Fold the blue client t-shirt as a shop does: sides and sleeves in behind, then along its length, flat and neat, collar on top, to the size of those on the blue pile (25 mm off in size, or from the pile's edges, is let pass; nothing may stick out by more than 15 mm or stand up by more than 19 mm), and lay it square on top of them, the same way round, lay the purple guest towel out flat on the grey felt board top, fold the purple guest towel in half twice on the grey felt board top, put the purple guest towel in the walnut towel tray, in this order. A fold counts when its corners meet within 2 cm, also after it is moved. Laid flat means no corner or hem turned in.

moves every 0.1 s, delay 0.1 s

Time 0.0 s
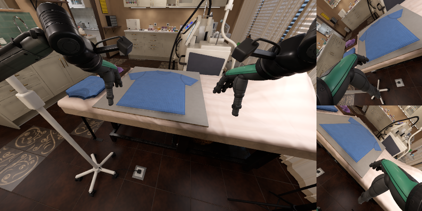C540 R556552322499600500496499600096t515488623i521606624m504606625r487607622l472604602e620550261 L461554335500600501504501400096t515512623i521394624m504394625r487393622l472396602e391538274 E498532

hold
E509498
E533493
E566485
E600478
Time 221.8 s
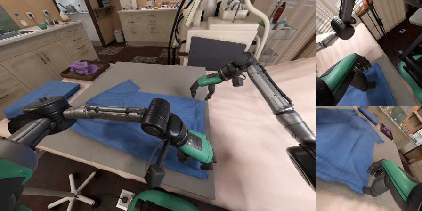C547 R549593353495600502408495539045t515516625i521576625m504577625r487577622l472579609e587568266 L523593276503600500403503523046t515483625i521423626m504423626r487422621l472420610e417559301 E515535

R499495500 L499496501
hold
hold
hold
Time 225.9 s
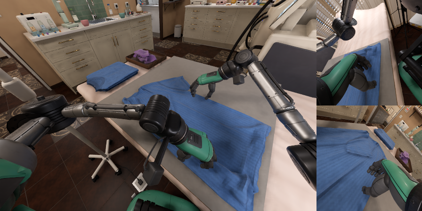C547 R549592353495600502408495539046t515516625i521577625m504577625r487578622l472579609e587567266 L523591276503600500403503523046t515483625i521423626m504423626r487422621l472420610e417558302 E515535

B500500509
B500500508
B500500506
B500500505
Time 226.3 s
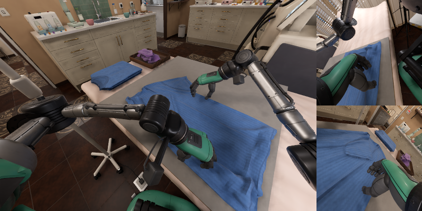C547 R549592353495600502408495539046t515516625i521577625m504577625r487578622l472579609e587567266 L523591276503600500403503523046t515483625i521423626m504423626r487422621l472420610e417558302 E515535

B500500503
hold
hold
hold
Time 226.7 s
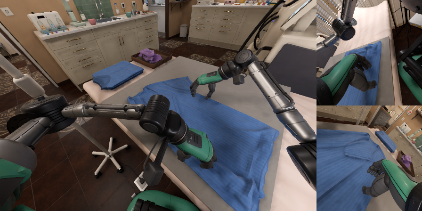C547 R549592353495600502408495539046t515516625i521577625m504577625r487578622l472579609e587567266 L523591276503600500403503523046t515483625i521423626m504423626r487422621l472420610e417558302 E515535

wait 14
R499499500500502500500 L496499504500498500500
R497498501500504500500 L491498510500496500500
R496497502501506501500 L484497517500494500500
R494496503501508501500 L479496523500492499500
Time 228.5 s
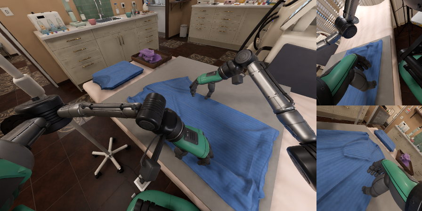C547 R548591353495600502410495543046t515516625i521577625m504577625r487578622l472579609e587568266 L520591279503600500402503520046t515483625i521423626m504422626r487422621l472420610e415558301 E515535

R494495504501510501500 L475495528500490499500
R494494504502511501500 L472494531500489500500
R494494504502512501500 L472494533500488500500
R495495504501513502500 L472494534500488500500
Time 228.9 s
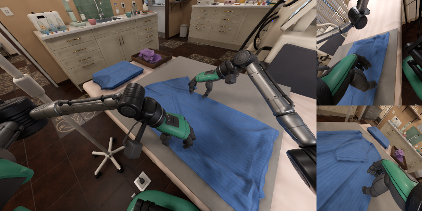C547 R546589355494600505417492555046t515516625i521577625m504577625r487578622l472579609e587569264 L510589291504600500400504505046t515483625i521423626m504423626r487422621l472420610e402553294 E515535

R495496504501513502500 L472495535500488500500
R496496503502512501500 L472494535500487500500
R496495503502512501500 L472494535500487500500
R498496503501513501500 L473495535500487500500
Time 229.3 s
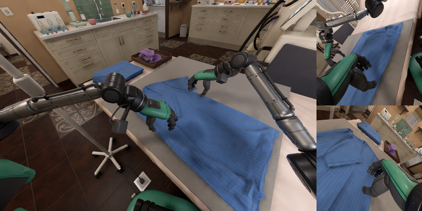C547 R544587356493599508429490569046t515516625i521577625m504577625r487578622l472579609e588572263 L498586306504600500401504487046t515483625i521423626m504423626r487422621l472420610e391548286 E515535

R499497503501514502500 L473495536500487500500
R499498503502513502500 L474495536500487499500
R500498502502512501500 L474495536501487499500
R501499502502510501500 L474495536501487500500
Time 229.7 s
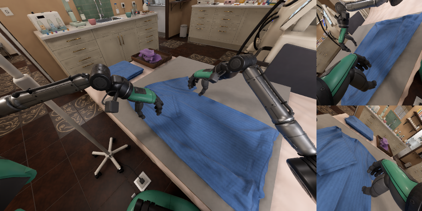C547 R543586358492599511443486581046t515516625i521577625m504577625r487578622l472579609e588574261 L487584321505600501405505469046t515483625i521423626m504422626r487422621l472420610e385543279 E515535

R502499502502508501500 L475495537501488500500
R503500502501506501500 L476495537501489500500
R504500501501505500500 L476496537500490500500
R505500502502505500500 L477495538501490499500
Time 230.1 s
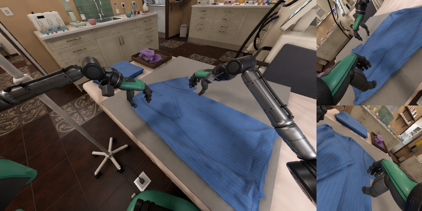C547 R544586359492599514453484587046t515516625i521577625m504577625r487578622l472579609e588575259 L476582337505600503412506453046t515483625i521423626m504423626r487422621l472420610e383541277 E515535

R506500502502506501500 L477495538501490499500e502498503
R507499501502506501500 L478495538501489500500e503498505
R508499501501505501500 L478495539501489500500
R510500501501505500500 L479496538501489500500
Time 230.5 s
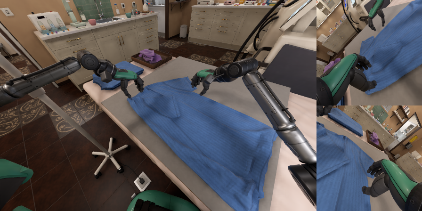C546 R547586360493598517461481590046t515516625i521577625m504577625r487578622l472579609e589577258 L467581353506600504420507440046t515483625i521423626m504423626r487422621l472420610e384541278 E515535

R510500501501505500500 L482496536501490499500
R509500500502505500500 L485497531501491500500
R508500500501504501500 L489498523501493500500
R506499500501503501500 L492498516501495500500
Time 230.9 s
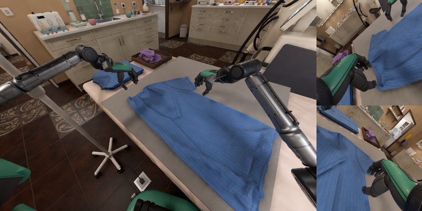C547 R551587360494598519467480592046t515516625i521577625m504577625r487578622l472579609e590577256 L459579367506600505429508430046t515483625i521423626m504423626r487422621l472420610e387543282 E515535

R503499499 L496498508
hold
hold
R500500500 L500500500
hold
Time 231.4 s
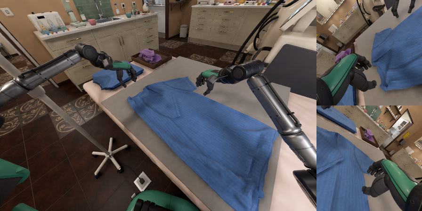C547 R552587360493598520469479593046t515516625i521577625m504577625r487578622l472579609e591578255 L458579370506600506431509428046t515483625i521423626m504423626r487422621l472420610e388543283 E515535

R496500502 L500500499500502500500
R492499504501500500500t500502500r500499500 L501500498500505500500
R488499507502500500500t500501500m500499500 L501501497500509500500
R485500510502500501500m501500500l500499500 L502502496500512501500
R481501512503501501500t500501500i500499500m500499500r500499500 L502503496500515501500
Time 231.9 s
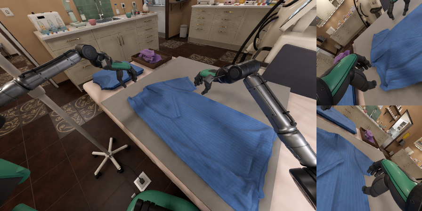C547 R549586362493598521469478592045t515517625i521577625m504577625r487577622l472579609e589578257 L458579370506600506426508433046t515483625i521423626m504423626r487422621l472420610e389543284 E515535

R479501513504501501500t500502500i500498500m500498500r500498500l500498500 L503504495499517501500
R478501514504501501500t500505499m500499500 L503505495499518501500
R479501514504501501500t500502500i500498500m500498500 L503505495499518501500
R479501514504501501500t500503500i500498500m500499500r500499500l500499500 L503505495500517501500
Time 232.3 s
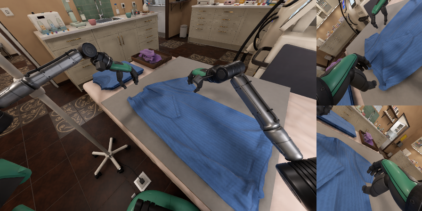C547 R541587368492596525470473592041t515519625i521575625m504576625r487575622l472578609e583578260 L459581368506600504413507452046t515483625i521423626m504423626r487422621l472420610e391545286 E515535

R480502513503500501500t500507499i500496500m500498500r500499500l500498500 L503504495500517500500e507501508
R480502513503500501500t500501500i500499500m500499500r500499500e493494509 L502505495499518501500
R481502513504501501500i500499500m500498500r500498500l500498500e497491509 L502505495499518501500
R482502514504501501500e493493508 L503505495499518501500
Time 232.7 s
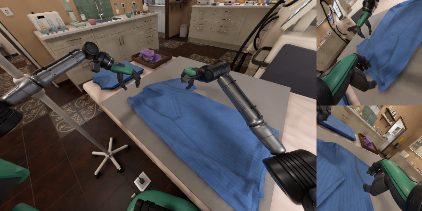C547 R532588373491595530471469591034t515524624i521572625m504574625r487574622l472576609e578577264 L460583366505600502403505475046t515483625i521423626m504423626r487422621l472420610e394546289 E515535

R482502513504501501500t500499500i500499500m500498500r500498500 L503505496500517501500
R482502513504501501500 L503506496500517501500
R482502513504501501500t500501500i500499500m500499500r500499500l500498500 L503507495500518501500
R481504514504500502500t500504500i500498500r500499500 L503508494499518500500
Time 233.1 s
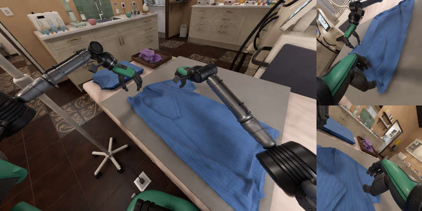C547 R525589379490593535473464589035t515522624i521572625m504572625r487572622l472575609e573575268 L461586364504600500400504501046t515483625i521423626m504423626r487422621l472420610e399548293 E515535

R480505515505500502500t500502500m500498500r500499500 L503509494499518500500
R481505516505501501500t500503500i500498500m500499500r500499500 L503510495500517500500
R481506515505501501500t499500500m500498500r500498500l501499500 L503510495500517500500
R481507515504501501500t500499500e484492508 L503511494500518500500
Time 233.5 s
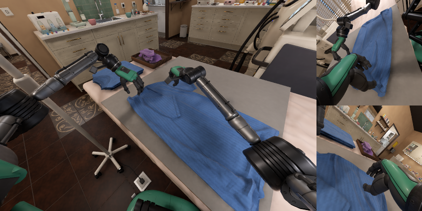C547 R516591386488591540475458587030t515525624i521570625m504570625r487571622l472573609e565574271 L463590361504600499404504526046t515483625i521423626m504423626r487422621l472420610e404550297 E515535

R482508515504501501500t500501500i500499500m500498500l500498500e487489509 L503511494500518500500
R484507516505501501500t501504499i500498500m499500500r500499500e487487510 L503512495500518500500
R484508515505501502500t500501500i500499500m500499500r500499500l500498500e485487508 L503512495500517501500
R486508513504501501500t500503500i500498500e484487508 L503511495500515501500
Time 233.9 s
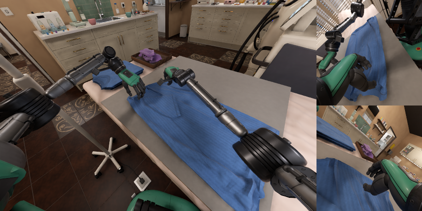C547 R509594393488588546477452585027t515526624i521568625m504569625r487569622l472571609e559569274 L464594359504600498414504550046t515483625i521423626m504423626r487422621l472420610e410551300 E515535

R488507511504501501500t500499500i500499500m500499500r500499500e484487507 L503510496500513500500
R491505508e487490505 L502509496500511500500
R495503506502500501500t500499500i500501500e490492503 L501506498500508500500
R498502503e495496502
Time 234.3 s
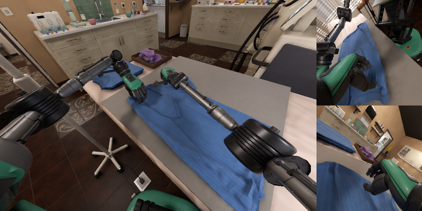C547 R504597398487585551478448582026t515527624i521567625m504568625r488568622l472570609e553564277 L465599357503600498425504566046t515483625i521423626m504423626r487422621l472420610e415552302 E515535

R499500501
hold
L500499499
hold
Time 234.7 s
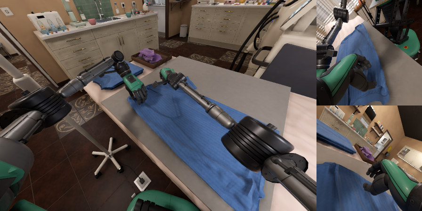C547 R503597399486585551478447582026t515526624i521568625m504568625r488568622l472570609e551563278 L465600357503600498427504569046t515483625i521423626m504423626r487422621l472420610e416552303 E515535

hold
R500501499 L500501500
R500502499 L500502500
R500504500e501498501 L500503500
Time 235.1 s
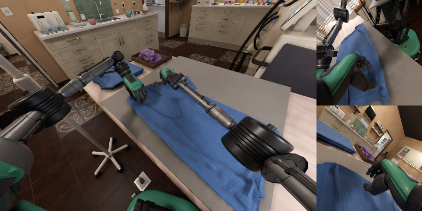C547 R503598399486585551479447582026t515526624i521568625m504568625r488568622l472570609e551563278 L465600357503600498427503569046t515483625i521423626m504423626r487422621l472420610e415552303 E515535

R500505500e500496502 L500504499
R501506500e499497501 L500505499
R500507499e498499500 L500505500
R499507499e498499501 L500506500
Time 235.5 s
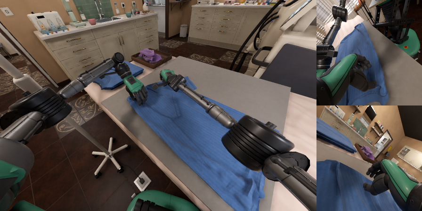C547 R503600399486585551479447582026t515526624i521568625m504568625r488568622l472570609e551562278 L465602357503600498427504569046t515483625i521423626m504423626r487422621l472420610e416553303 E515535

R499506500e499499501 L501505500
R500505500e499498501 L501504500
R501505500t501498501e499498500 L500503500
R501505501t501496501e498499500 Lt499500499m500500499
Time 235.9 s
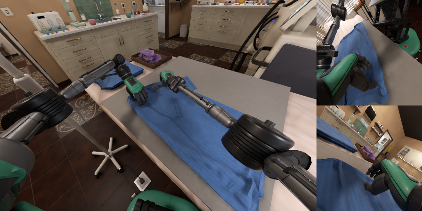C546 R503601399486585552478447582024t514529623i521568625m504568625r488568622l472570609e551562279 L465603357502600498427503568046t516484625i521423626m504423626r487422621l472420610e416554303 E515535

hold
Rt501495501 L500503501
Rt502494502
Rt502493502
L499502500
Rt502492502 L498502499
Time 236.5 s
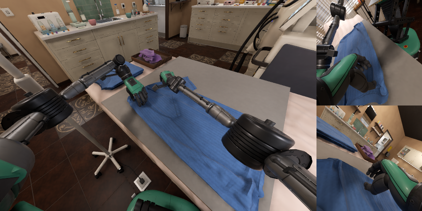C546 R503601399486585551478447582023t514529624i521568625m504568625r488568622l472570609e551561279 L465604357502600498427503568046t515484624i521423626m504423625r487422621l472420610e416554303 E515535

L497502498t499499501
Rt502491502 L496502497
L495502496
Rt502491501 L494502496
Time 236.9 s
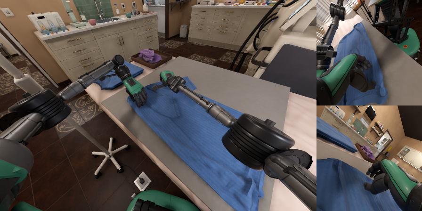C546 R503601399486585551478447582024t515529624i521568625m504568625r488568622l472570609e551561279 L464604357502600498427503569046t513484624i521423626m504423625r487422621l472420610e414554302 E515535

Rt502490501 L494502496t503500500
L494502495t504500500
Rt502489501 L493502495t505500500
Rt502489502 L493502495
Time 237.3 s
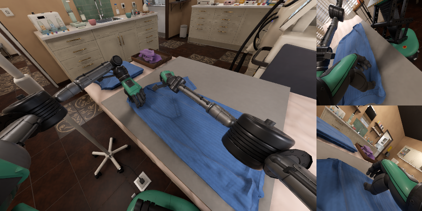C546 R503601399486585551478447582024t515528624i521568625m504568625r488568622l472570609e551561279 L462604355502600498427503569045t512483624i521423626m504423625r487422621l472420610e412554301 E515535

L493502495t505501501
Rt502489502 L493503495t505501501
Rt502488502 L494503496
L494503496t505501500
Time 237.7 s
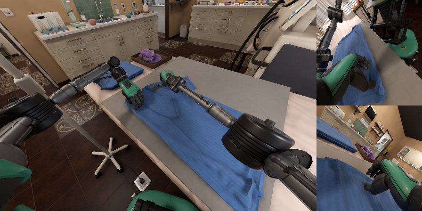C546 R503601399486585552478447582025t515528624i521568625m504568625r488568622l472570609e551561279 L460604352503600498427503569045t514483625i521423626m504423625r487422621l472420610e409554299 E515535

L495503497t506501500
L496503498
Rt502487502
hold
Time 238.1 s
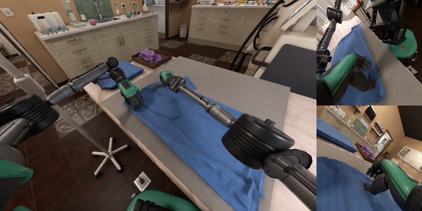C546 R503601399486585552478447582025t515528624i521568625m504568625r488568622l472570609e551561279 L459604351503600499428503569045t515483624i521423626m504423625r487422621l472420610e407554298 E515535

hold
Rt503486501
Lt504502500
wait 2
Rt502486502
hold
L497503499t503502500
Rt502485502 L496503498
L494503497
L494502496
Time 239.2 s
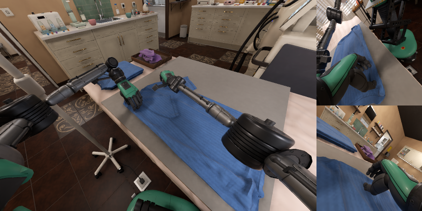C546 R503601399486585552478447582026t515527624i521568625m504568625r488568622l472570609e551561279 L458604351503600498427503569046t516484624i521423626m504423625r487422621l472420610e406554298 E515535

L493502495
Rt502485502 L493503495
L493503495499500500500t502501501e493496496
L493502495
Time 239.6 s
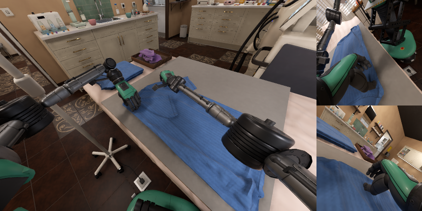C546 R503601399486584552478447582026t515527624i521568625m504568625r488568622l472570609e551561279 L456604349503600498427503569046t516484624i521423626m504423625r487422621l472420610e404554296 E515535

L492503495
L493503495
L493503495
L493503496t505502501
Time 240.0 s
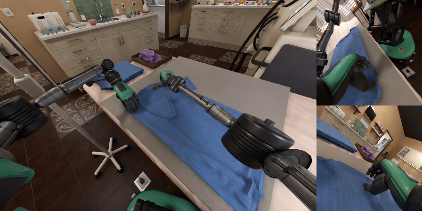C546 R503601399486584552478446582026t515527624i521568625m504568625r488568622l472570609e551561279 L454604347502600498428503569046t514483624i521423626m504423625r487422621l472420610e401553294 E515535

L493503496
L494503497
L495503497t506502500
hold
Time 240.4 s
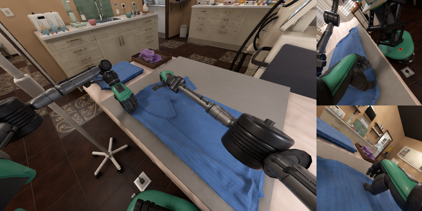C546 R503601399486584552478446582026t515527624i521568625m504568625r488568622l472570609e551561279 L452604345503600498428503569046t514483625i521423626m504423625r487422621l472420610e399553293 E515535

hold
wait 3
R500505499t502484502i500501500m500501500r500501500l500501500 L499501500
R500503498t502481501i500503500m500503500r500503500l500503500 L499499501
R501497496t502481501e513499501 L500493503
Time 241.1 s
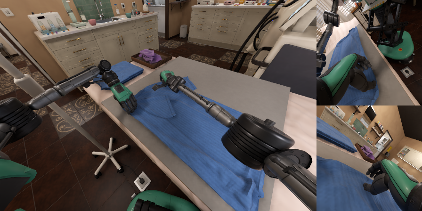C546 R503601399486584552478447582026t515527624i521568625m504568625r488568622l472570609e551561279 L452604345502600498428503569046t515484625i521423626m504423625r487422621l472420610e399552292 E515535

R503491494t502481501i500502500r500503500e521496502 L502486505
R507484491t501484500i500502500m500502500r500502500l500502500e529494501 L503478507t499500500
R511480488t500489499i500503500m500503500r500503500l500504500e534492499 L502475508t497499500
R515479485t499503499l500503500e536493496 L501475508t496499500
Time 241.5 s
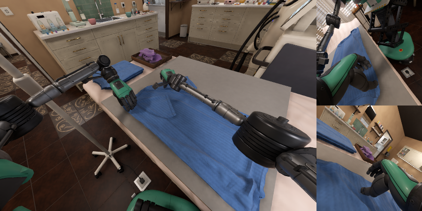C547 R504597396487585551479447582047t517509625i521571625m504571625r487572622l472573609e559560279 L453598346503600498427503569047t519485625i521423626m504423625r487422621l472420610e400551293 E515535

R516481484t498500499i500499500m500499500r500501500l500500499e533495494 L501478508500499500500
R515487486499500500500t499506500i500495500m500497500r500494500l500493500 L501484509500495500500
R512492489497499499500t499506500i500502500m500502500r500502500l500502500 L501490508500491500500
R510496492496499499500t499508500r500503500 L501495507500487500500
